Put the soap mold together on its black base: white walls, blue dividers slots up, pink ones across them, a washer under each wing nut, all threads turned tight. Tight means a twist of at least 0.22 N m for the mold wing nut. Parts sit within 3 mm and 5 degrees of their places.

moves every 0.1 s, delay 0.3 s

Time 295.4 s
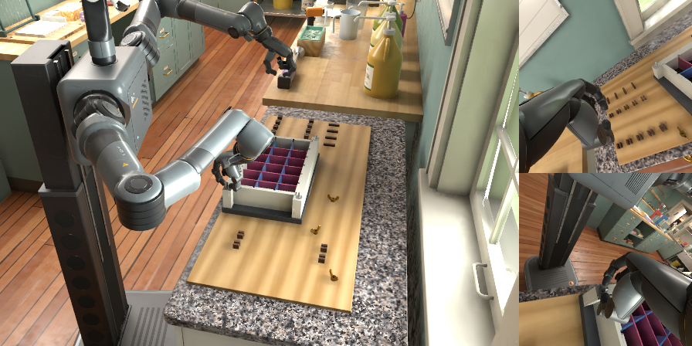C533 R487691534500600501439499579007t517528608i525559609m506545565r487542558e451641447 L524660654500600500401500511009t517471608i525436609m506456575r487460567e415609688

R522473477500514500500m500500504r500500504
R530483467500519500500m500500502
R535494461500522500500m500500501
R538500458500523500500m500500501
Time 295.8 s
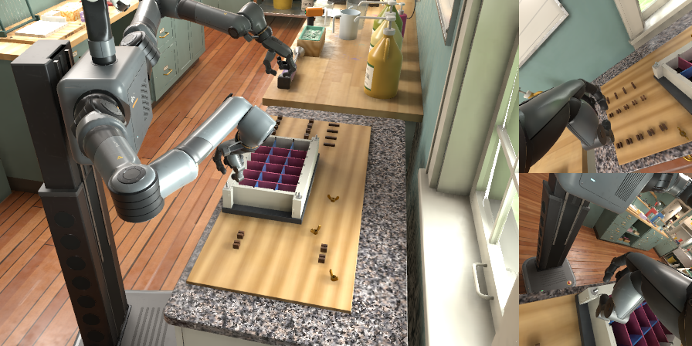C533 R490680531500600501445500583012t517526608i526566609m506544573r487540565e450635446 L524660654500600500401500511009t517471608i525436609m506456575r487460567e415609688

R538501459500523500500
R538501459499523500500
R538500460499523500500
R537500460500523500500
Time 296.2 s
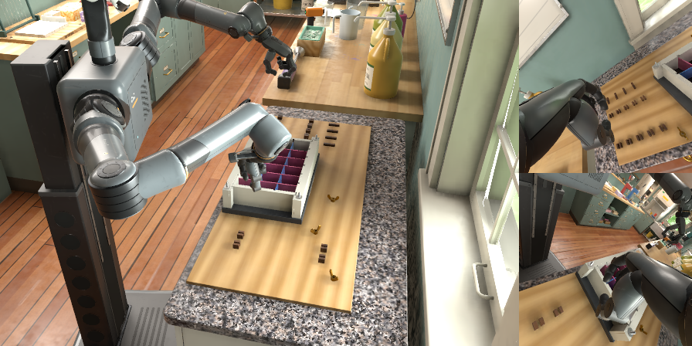C533 R505677515500600501474499597012t517526608i526566609m506544575r487541566e443630442 L524660654500600500401500511009t517471608i525436609m506456575r487460567e415609688

R537501459500523500500e499498500
R537501459499523500500e503499501
R538500460499523499500e506501502
R537501461499523499500e508501503
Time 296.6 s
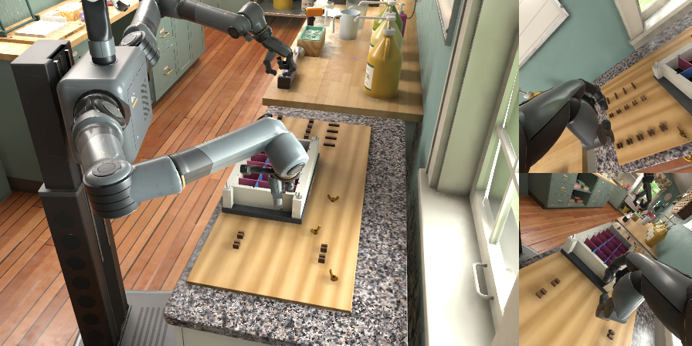C533 R521677497500600501509499600012t517526608i526566609m506544575r487541566e440630441 L524660654500600500401500511009t517471608i525436609m506456575r487460567e415609688

R537500460499523499500
R537500460499523499500
R536504462500522500500
R529520470500517500500
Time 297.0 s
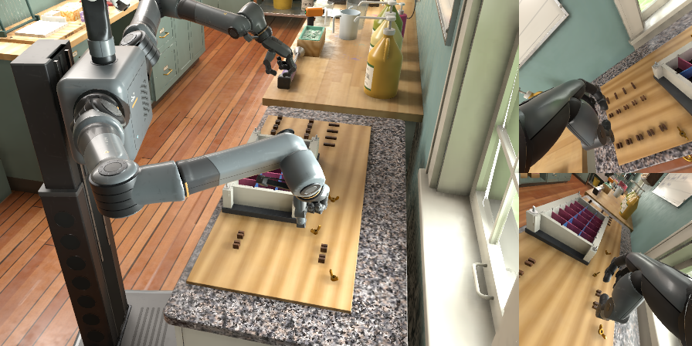C533 R538678480500600501542499591012t517526608i526566609m506544575r487541566e443630442 L524660654500600500401500511009t517471608i525436609m506456575r487460567e415609688

R519537481499511499500
R509549492499505499500
R502552499
R499543501
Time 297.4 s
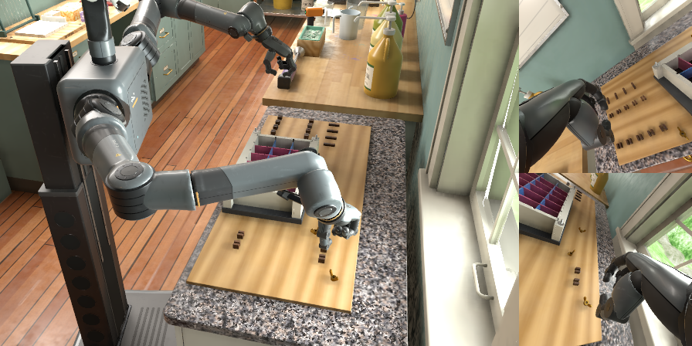C533 R552683465500600501566499575012t517526608i526566609m506544575r487541566e449633445 L524660654500600500401500511009t517471608i525436609m506456575r487460567e415609688

R499530501e501509502
R500515501
hold
hold
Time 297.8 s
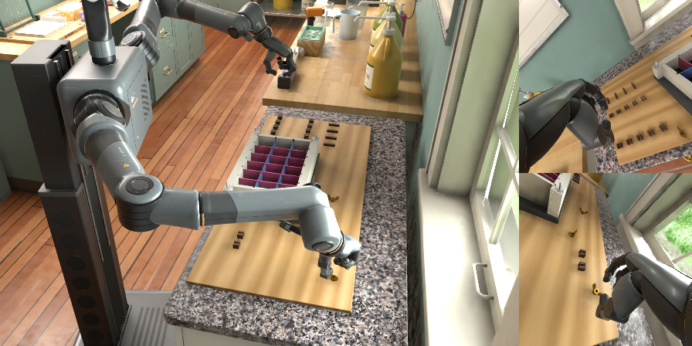C533 R553702464501600501568499574012t517526608i526566609m506544575r487541566e451642447 L525660654500600500401500511009t517471608i525436609m506456575r487460567e415609688

hold
hold
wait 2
R500500501500501500500
R501502501
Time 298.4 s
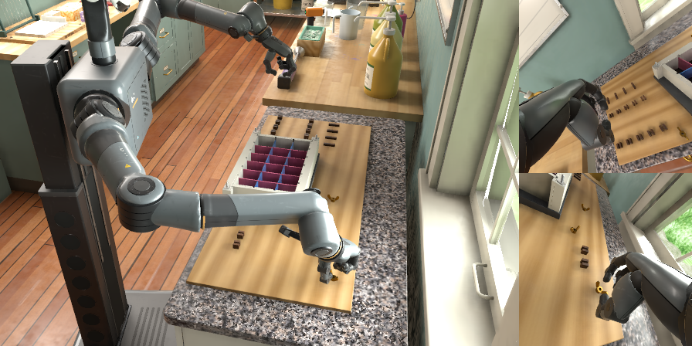C533 R553705464501600501568499574012t517526608i526566609m506544575r487541566e451643447 L524660654500600500401500511009t517471608i525436609m506456575r487460567e415610688

R501503501
R502503502
R502503502
R502504502
R502504501
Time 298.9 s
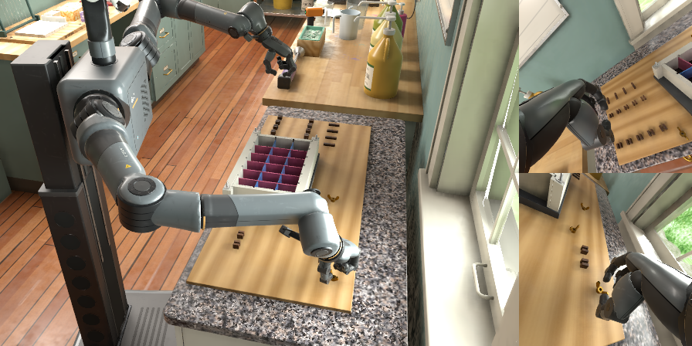C533 R553705465501600501568499573012t517526608i526566609m506544575r487541566e451643447 L524660654500600500401500511009t517471608i525436609m506456575r487460567e415610688

R501504501
R500505501
R499506501
R500505500
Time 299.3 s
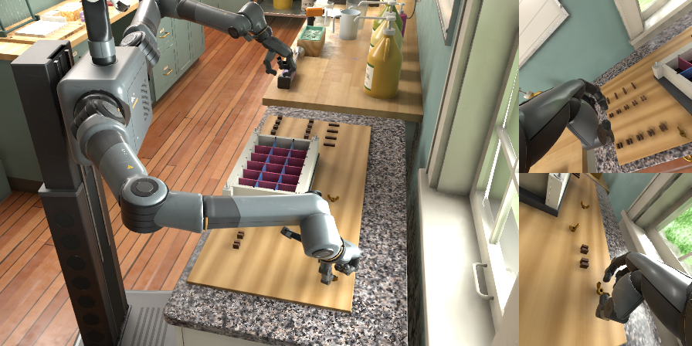C533 R554707465501600501568499573012t517526608i526566609m506544575r487541566e452644448 L524660654500600500401500511009t517471608i525436609m506456575r487460567e415610688

R500505500
R500505500
R499505499
R499505499
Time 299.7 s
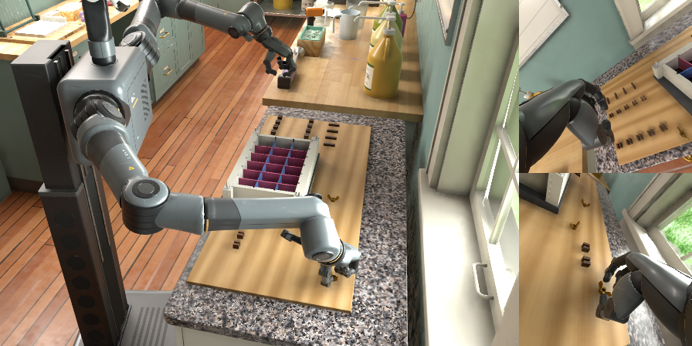C533 R554709466501600501568499573012t517526608i526566609m506544575r487541566e453645449 L524660654500600500401500511009t517471608i525436609m506456575r487460567e415610688

R500505500
R500500500
hold
hold
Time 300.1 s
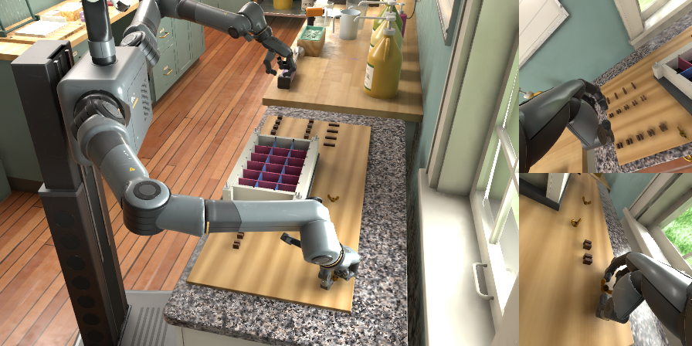C533 R554711465501600501568499573012t517526608i526566609m506544575r487541566e453646449 L524660654500600500401500511009t517471608i525436609m506456575r487460567e415610688

hold
hold
hold
Rt500503500i500497500
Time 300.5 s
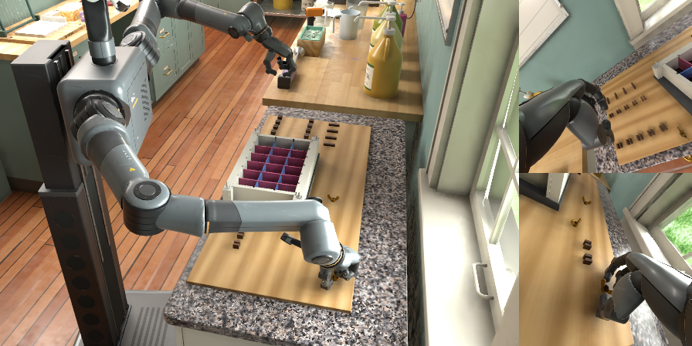C533 R554711465501600501568499573012t518526608i526566609m506544575r487541566e453646449 L524660654500600500401500511009t517471608i525436609m506456575r487460567e415610688

Rt500505500i500495500
R500501500
Ri500495500
Ri500495500
Rt500501500i500495500
R500502500t500502500i500495500
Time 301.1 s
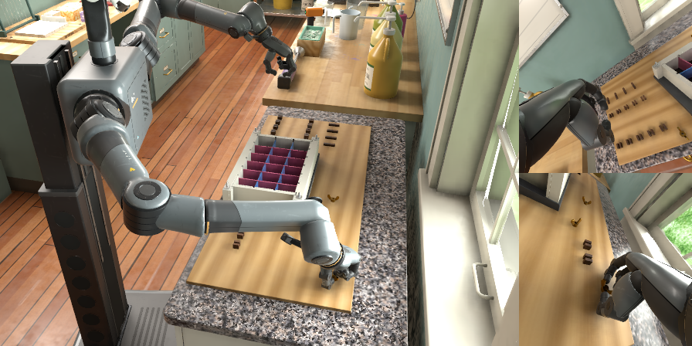C533 R554711466501600501568499573006t518530608i525562609m506544575r487541566e453646449 L524660654500600500401500511009t517471608i525436609m506456575r487460567e415610688

Rt500499500i500499500
Rt500502499i500498498m500500499r500500499
Rt501504498i500496497m500500497r500500497
R500501500
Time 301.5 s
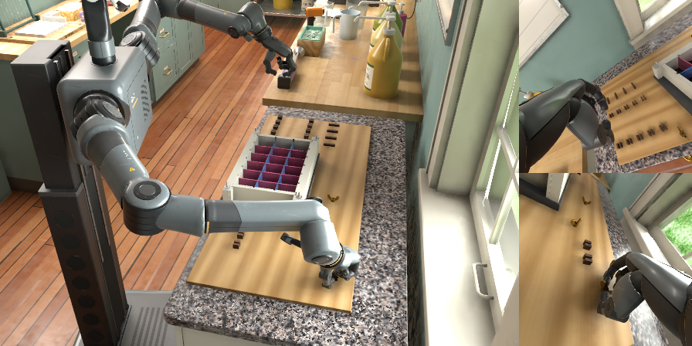C533 R554711466501600501568499573002t517531608i525557609m506544575r487541566e453646449 L524660654500600500401500511009t517471608i525436609m506456575r487460567e415610688

Rt501505499i500495499m500500497r500500497
Rm500500497r500500497
Ri500495498m500500497
Rm500500497r500500497
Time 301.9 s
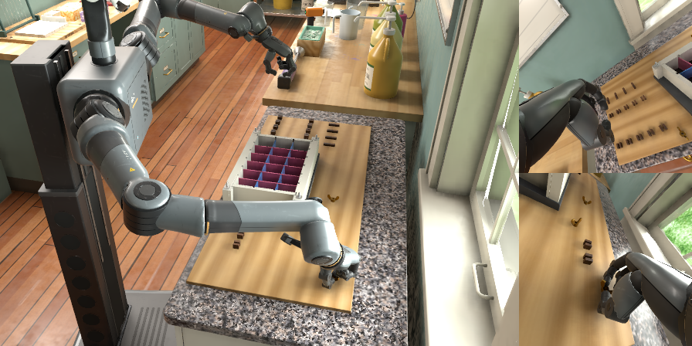C533 R554711466501600501568499573001t518532607i525556608m506544572r487541564e453646449 L524660654500600500401500511009t517471608i525436609m506456575r487460567e415610688

hold
R500497500m500500497r500501497
R500493500
R500490500
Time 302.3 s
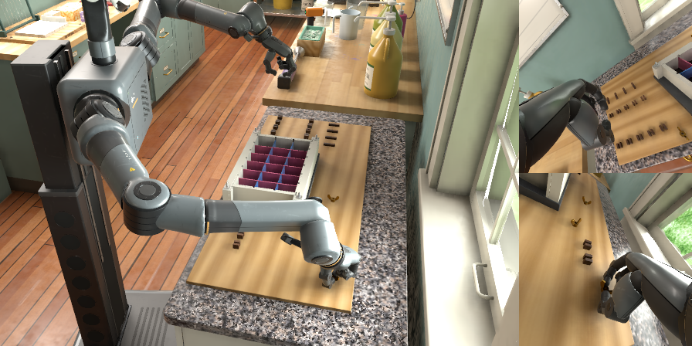C533 R554711466501600501568499573001t517532607i525556609m506544568r487541560e453646449 L524660654500600500401500511009t517471608i525436609m506456575r487460567e415610688

R500488499t501505498m500500497r500501498
R500478499
R500466500
R500454500
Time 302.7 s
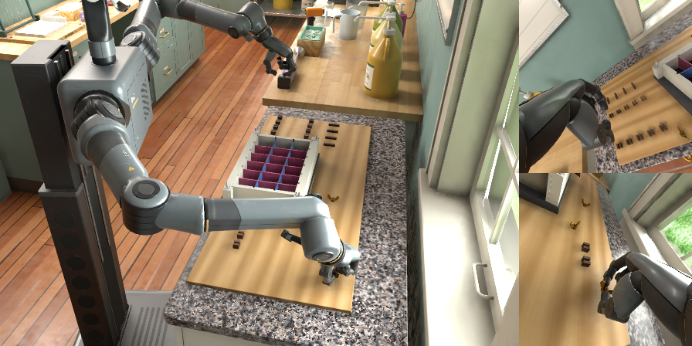C533 R554708466501600500568499573001t517532607i525556609m506544566r487542558e453645449 L525660654500600500401500511009t517471608i525436609m506456575r487460567e415610688

R500449502
R496454514501502499500e493480494
R492465528503503498500e487482492
R487480540504504498500e483486490
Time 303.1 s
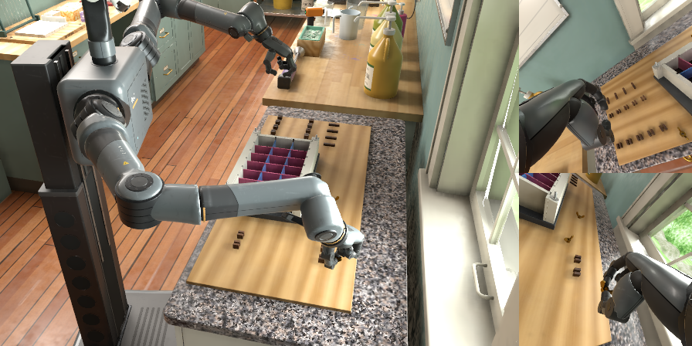C533 R554693465501600500568499573001t517532607i525556609m506544563r486542556e451640447 L525660654500600500401500511009t517471608i525436609m506456575r487460567e415610688

R484493548504504497500e482489492
R483500551504504496500e484493493
R484500551504504496500
R483500552504505496500
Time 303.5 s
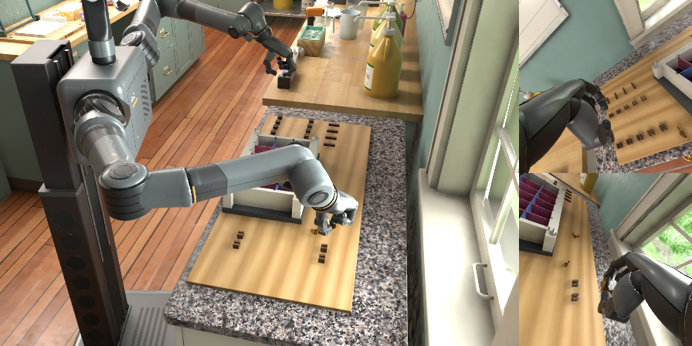C533 R550680479504600504572494570001t517532607i525556609m506544563r486542556e446632444 L524660654500600500401500511009t517471608i525436609m506456575r487460567e415609688

R483500552504505496500
R483501552504505496500
R484502551504504496500
R488506538503503497500
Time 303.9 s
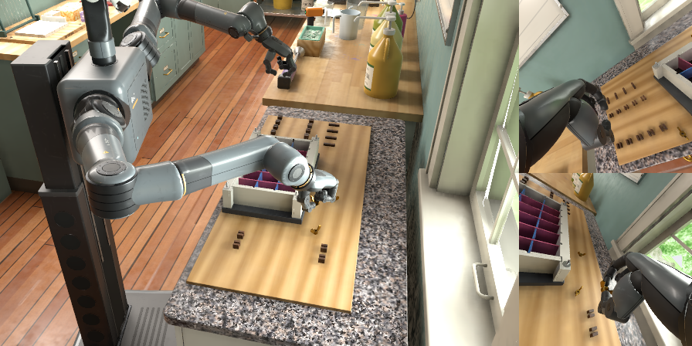C533 R543680501511599509575486564001t517532607i525556609m506544563r486542556e441630441 L524660654500600500401500511009t517471608i525436609m506456575r487460567e415610688

R493511522502502498500
R497509510
hold
R500500500
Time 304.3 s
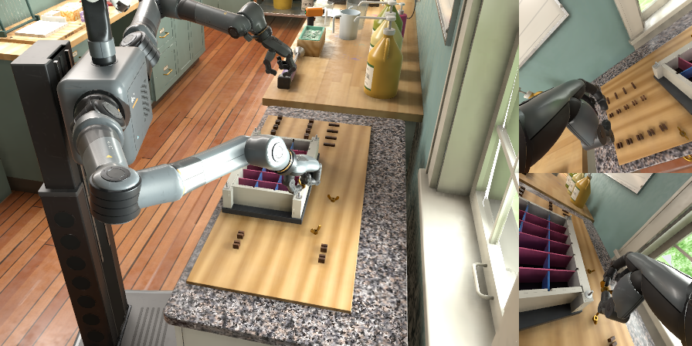C533 R537682519516598512578480559001t517532607i525556609m506544563r486542556e441633442 L524660654500600500401500511009t517471608i525436609m506456575r487460567e415610688

hold
hold
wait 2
R500501499
R499503500
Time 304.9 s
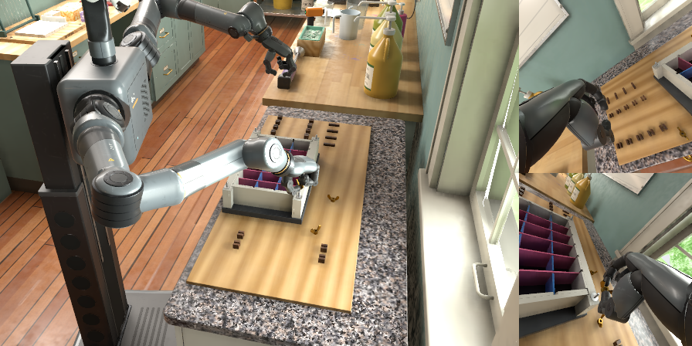C533 R536684521516598513578479559001t517532607i525556609m506544563r486542556e442636442 L524660654500600500401500511009t517471608i525436609m506456575r487460567e415610688

R499504500
R498505500
R498505500
R498505500499500500500
R499505500
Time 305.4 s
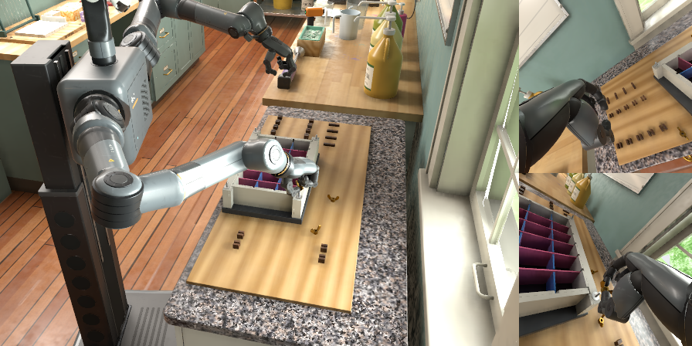C533 R536685521517598513578479559001t517532607i525556609m506544563r486542556e441636442 L524660654500600500401500511009t517471608i525436609m506456575r487460567e415610688

R500504500
R500503500
R501501500
R501501501
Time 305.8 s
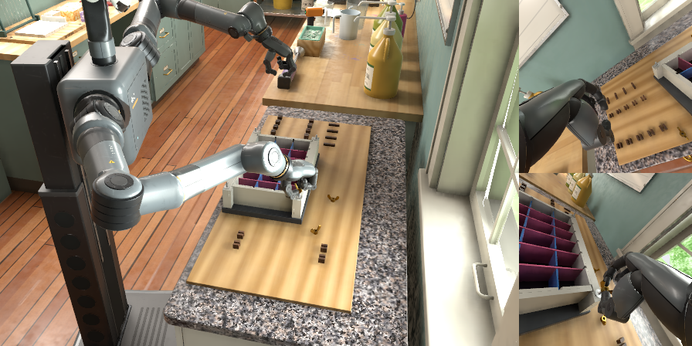C533 R536687521517598512578479559001t517532607i525556609m506544563r486542556e441637442 L524660654500600500401500511009t517471608i525436609m506456575r487460567e415610688

R502501501
R502501501498500503500
R501502501495500507500
R500503501493500509500
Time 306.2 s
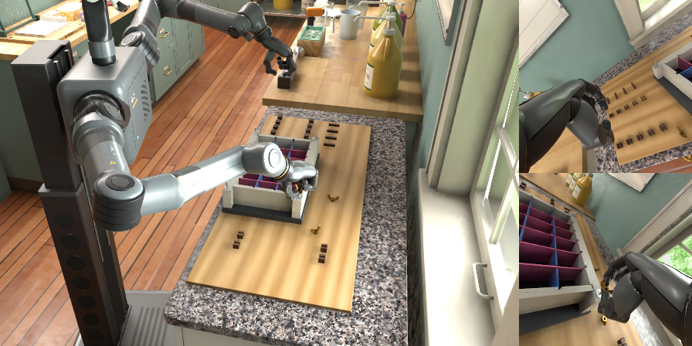C533 R536688521517598512578479559001t517532607i525556609m506544563r486542556e442638442 L524660654500600500401500511009t517471608i525436609m506456575r487460567e415610688

R500504501492500510500
R500504501494500509500
R500503500
R500502500499500501500
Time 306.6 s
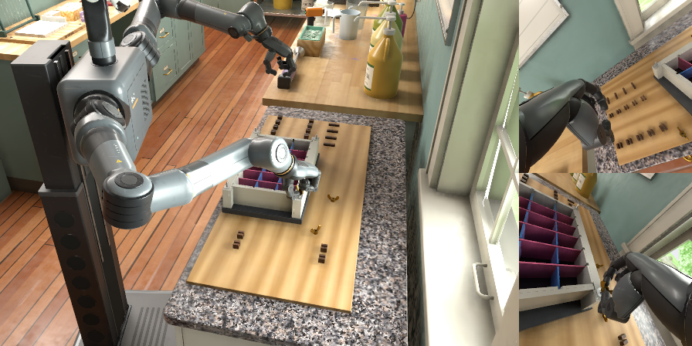C533 R536689521507600505579492560001t517532607i525556609m506544563r486542556e446638444 L524660654500600500401500511009t517471608i525436609m506456575r487460567e415610688

hold
hold
hold
Rt501503500i500497499
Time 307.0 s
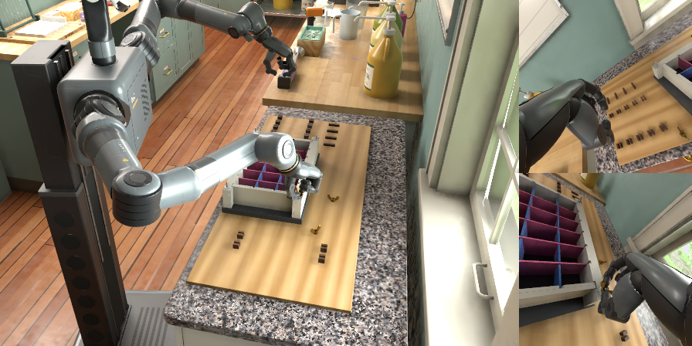C533 R536690521501600500580499560001t517532607i525556609m506544563r486542556e450638446 L524660654500600500401500511009t517471608i525436609m506456575r487460567e415610688

R500500500t500501500i500500501
R500499500t500499500i500501500
Rt500498500i500502500
R500499500t500497499i500503499
R500495500t500497500i500503500
R500478500t501497500i501506500m500500504r500499504e500486499
R500464500t501499500m500499507r500498506e500481499
R500472500t500501500m500499507r500498507
R499489500m500500506r500499506
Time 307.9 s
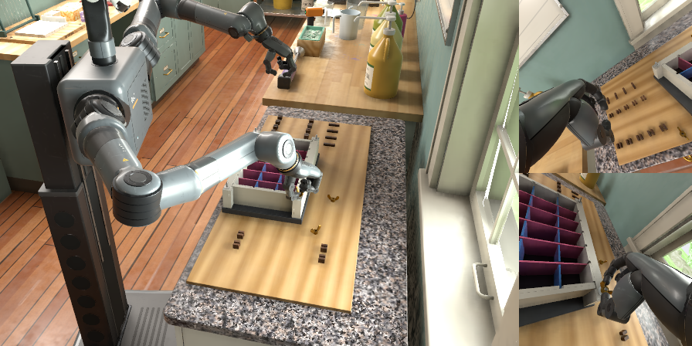C533 R536689521501600500580499560006t517529607i525559609m506544563r486542556e450638446 L525660654500600500401500511009t517471608i525436609m506456575r487460567e415610688

Rm500501505r500500504
hold
Rr500500501
Rr500500501
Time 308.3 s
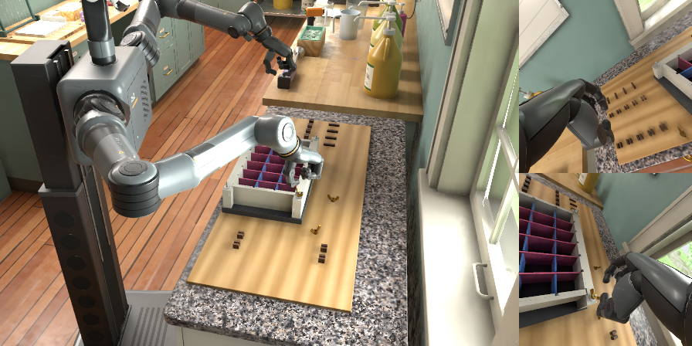C533 R536679521501600500580499560008t517528607i525564609m506543571r487540564e450632446 L524660654500600500401500511009t517471608i525436609m506456575r487460567e415610688

R500500500 B500500505
B500500519
R500500501 L500500501 B500500538
R500500502500499500500 L499500502 B500500550
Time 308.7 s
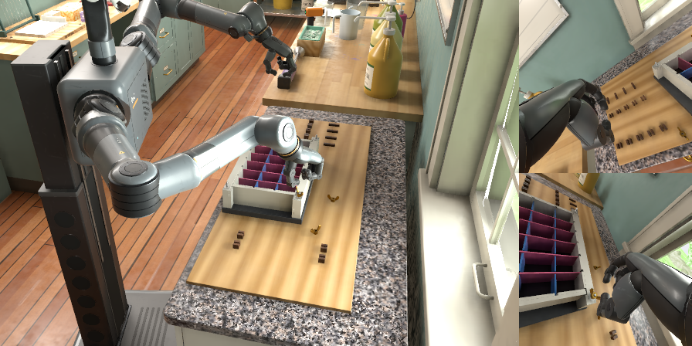C533 R536679521501600500580499560008t517529607i525564609m506544574r487540566e450632446 L524660654500600500401500511009t517471608i525436609m506456575r487460567e415610688

B500500549
R500499502 B500500534
B500500514
R500501496 L501499496
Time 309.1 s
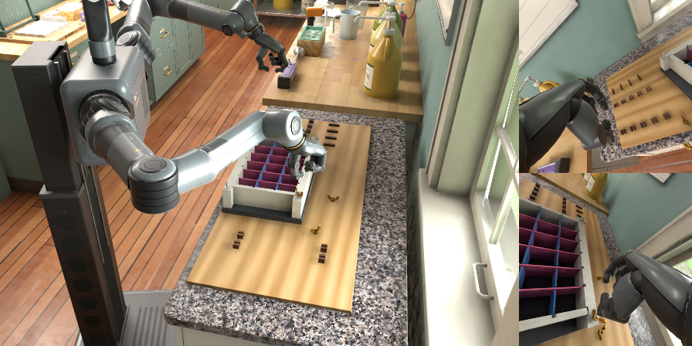C533 R539679534500600501574499568008t517529607i525564609m506544575r487540567e460632451 L516660665500600500400500502009t517471608i525436609m506456575r487460567e404610690

hold
hold
hold
hold
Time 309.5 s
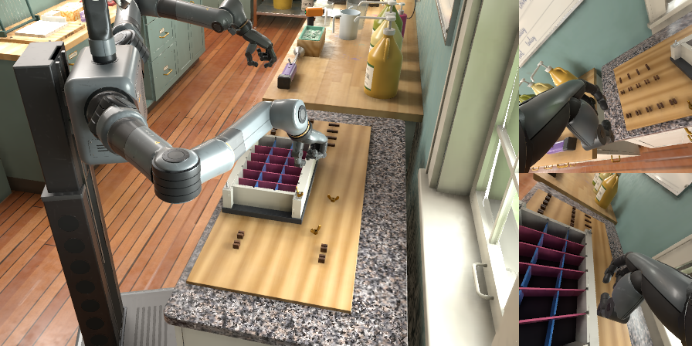C533 R541679544501600500569499573008t517529607i525564609m506544575r487540567e468632456 L509660674500600500400500495009t517471608i525436609m506456575r487460567e396610690

L500500501
hold
hold
hold
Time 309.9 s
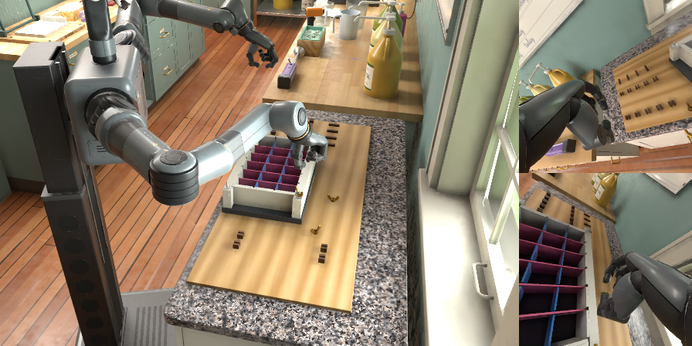C533 R541679543501600500569499572008t517529607i525564609m506544575r487540567e467632455 L509660673500600500400500496009t517471608i525436609m506456575r487460567e397610690

R507507501500491500500t500498500i500502500
R515514501500482500500
R522519500500476500500
R526522499500472500500
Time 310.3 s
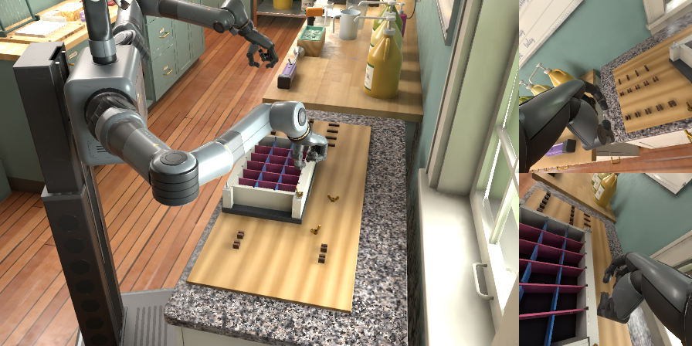C533 R541679543501600501569499572008t517529607i525564609m506544575r487540567e467632455 L510660673500600500400500496009t517471608i525436609m506456575r487460567e397610690

R527523500500470500500
R526523501500470499500
R525526501500470499500
R524528500499472499500
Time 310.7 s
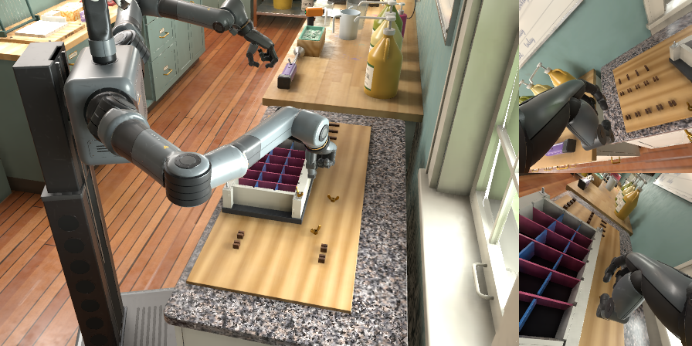C533 R549687543500600500542500591011t517527607i526566609m506544575r487540567e474638462 L509660673500600500400500496009t517471608i525436609m506456575r487460567e396610690

R517527500499480499500
R508522499500490499500
R502513497500496499500
R500504497 L499499498
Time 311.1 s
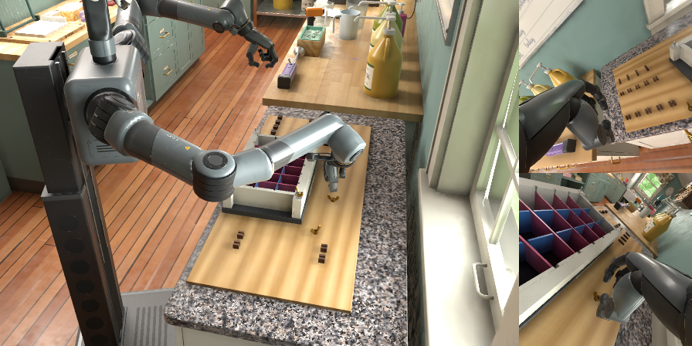C533 R560698544500600500499500600011t517527607i526566609m506544575r487540567e485646479 L509660673500600500400500496009t517471608i525436609m506456575r487460567e396610690

hold
L500500500
hold
R500500501 L500500501
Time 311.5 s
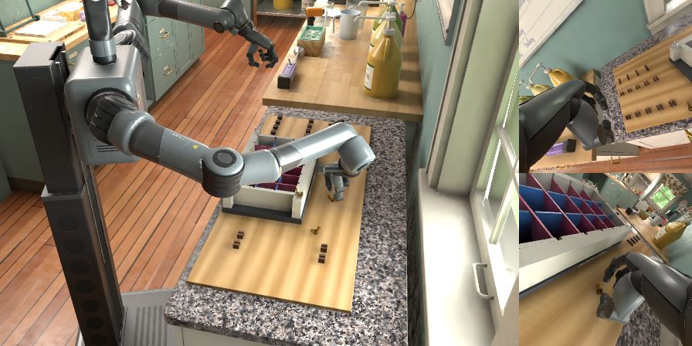C533 R562704544501600501490499599011t517527607i526566609m506544575r487540567e488648484 L509660673500600500400500496009t517471608i525436609m506456575r487460567e397609690

hold
hold
hold
R501501501500501500500
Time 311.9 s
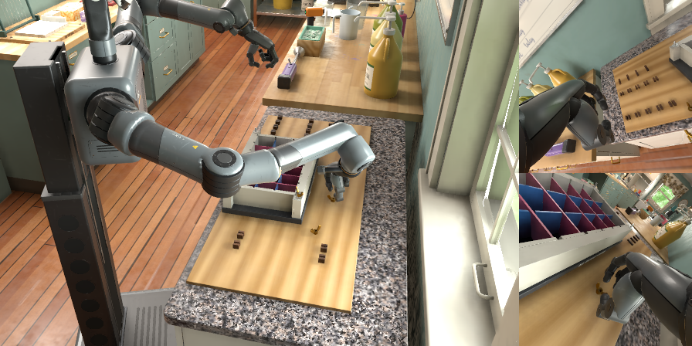C533 R563704544501600500490500599011t517527607i526566609m506544575r487540567e488648484 L510660673500600500400500496009t517471608i525436609m506456575r487460567e397609690

R501502502500504501500
R501503502500506501500
R501504502500506500500
R501504502500506500500
R502504502500506500500
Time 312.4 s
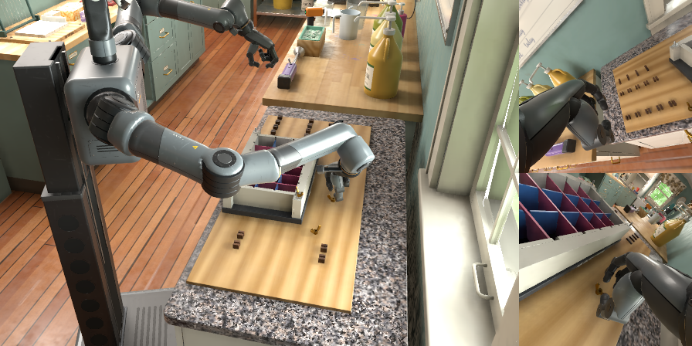C533 R563704544500600500494500600011t517527607i526566609m506544575r487540567e488649484 L510660673500600500400500496009t517471608i525436609m506456575r487460567e397609690

R502504502499504500500
R500504501500502500500
R500504501500501500500
R500505500
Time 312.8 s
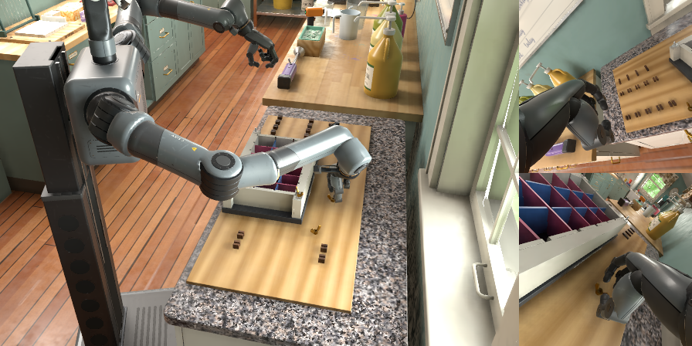C533 R563706545500600500502500600011t517527607i526566609m506544575r487540567e487649483 L510660673500600500400500496009t517471608i525436609m506456575r487460567e397609690

R500506500
R500506499
R499505500
R499505500
